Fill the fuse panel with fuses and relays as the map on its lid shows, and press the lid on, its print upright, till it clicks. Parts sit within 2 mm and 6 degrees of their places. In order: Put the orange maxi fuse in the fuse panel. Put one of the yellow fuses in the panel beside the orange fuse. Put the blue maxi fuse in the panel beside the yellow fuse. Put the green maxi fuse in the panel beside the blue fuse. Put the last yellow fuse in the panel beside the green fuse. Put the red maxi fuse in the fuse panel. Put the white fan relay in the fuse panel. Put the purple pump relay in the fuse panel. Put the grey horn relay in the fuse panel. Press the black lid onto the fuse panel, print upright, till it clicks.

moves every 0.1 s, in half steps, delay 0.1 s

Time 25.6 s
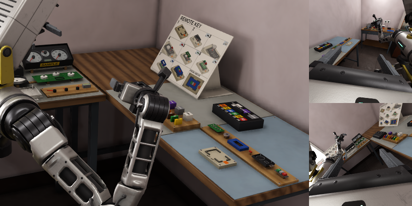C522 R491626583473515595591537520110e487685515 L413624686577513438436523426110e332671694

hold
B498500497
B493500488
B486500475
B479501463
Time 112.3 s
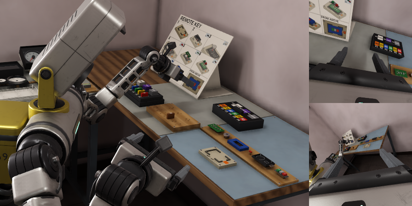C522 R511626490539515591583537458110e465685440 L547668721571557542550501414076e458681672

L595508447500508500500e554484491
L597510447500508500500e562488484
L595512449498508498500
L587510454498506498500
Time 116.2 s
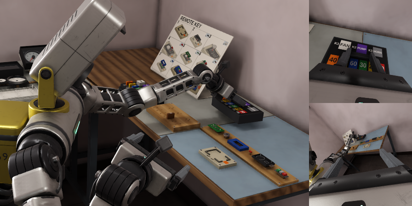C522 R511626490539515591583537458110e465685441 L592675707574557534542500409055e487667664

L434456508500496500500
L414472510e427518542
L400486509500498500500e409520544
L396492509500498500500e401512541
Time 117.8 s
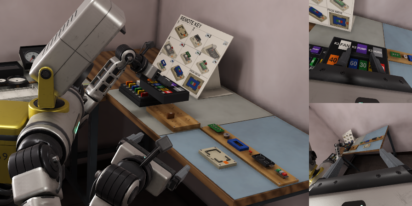C522 R511626490539515591583537458110e465685441 L520666713572557539548500412055e439689669

L496500502
hold
hold
L496500512
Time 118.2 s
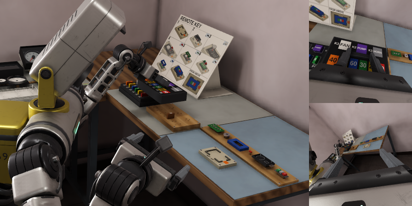C522 R511626490539515591583537458110e465685441 L519666713572557539548500412055e439689668

L489500524
L481500536
L477502547
L470502563
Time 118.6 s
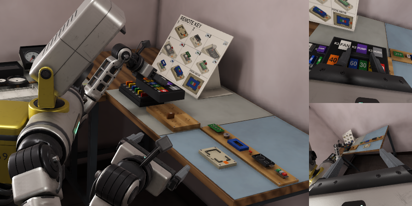C522 R511626490539515591583537458110e465685441 L516666719572557539548500412055e438688669

L462502573
L458504581
L458506585
L462512577
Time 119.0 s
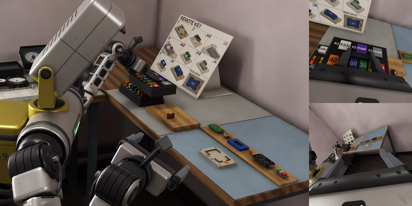C522 R511626490539515591583537458110e465685441 L508667736572557539547500412055e438684672

L466514565500500500500
L475516549
L483514536
L489510520
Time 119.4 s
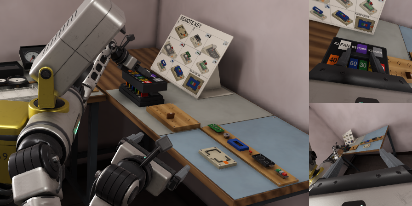C522 R511626490539515591583537458110e465685441 L501670749572558538547500412055e438680674

L496506510
hold
L500500500
hold
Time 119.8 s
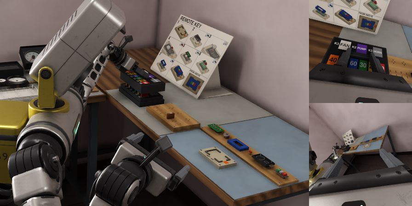C522 R511626490539515591583537458110e465685441 L500671751572557539547500412055e438680674

hold
L500510500
L498520500
L498522500
L500520500
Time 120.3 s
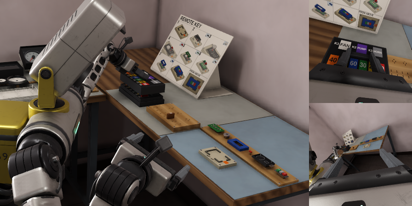C522 R511626490539515591583537458110e465685441 L500674751572558539547500412055e437682673

L500520500
L500520500
L500518500
L498520500500500502500
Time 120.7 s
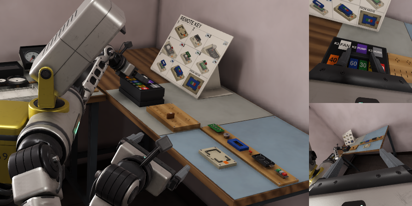C522 R511626490539515591583537458110e465685441 L500679751572557539547500412055e437684672

L498526500498500504500e504510494
L500534500498500504500
L500550500496500508500
L500562500
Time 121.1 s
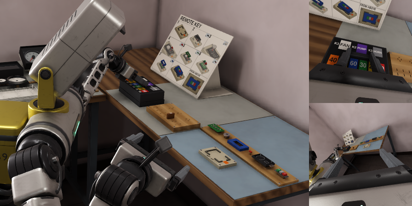C522 R511626489539515591583537458110e465685441 L500681751572557539547500412055e437685671

L500564500494500510500
L500560500
L500542500492500510500
L500522500494500508500
